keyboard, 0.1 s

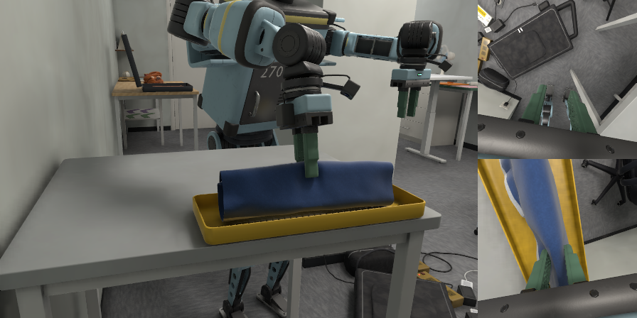R 118 191 594, 8 97 -25, 27 -26 -93, 22. L 476 159 1029, 0 100 -1, -85 0 -53, 34. Base. Camera 275, 0 28 96, 100 -1 0

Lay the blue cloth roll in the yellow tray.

R> f7 x9
